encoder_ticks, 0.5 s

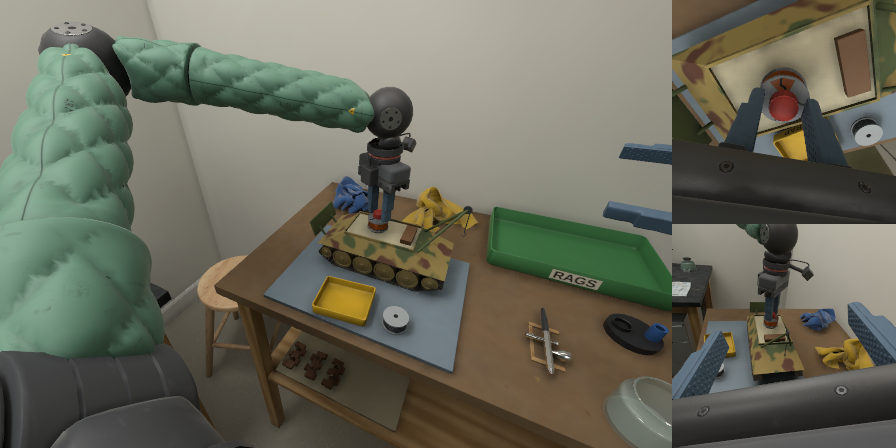R joints 46 28 -21 124 -79 62 -38, 632 -24 319, 3 100 -7, 94 0 35, 110. L joints -46 119 50 123 -73 79 -147, 622 324 146, 0 0 -100, -36 -93 0, 36. Torso joints 482. Camera 130 57 480, 65 52 -55, 62 -79 0
2574,2366,1815,3460,1153,2754,1616,110,1529,3406,2620,3452,1220,2952,373,36,482

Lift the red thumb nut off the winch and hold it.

2574,2365,1815,3460,1153,2754,1615,110,1535,3408,2613,3454,1216,2948,505,0,482
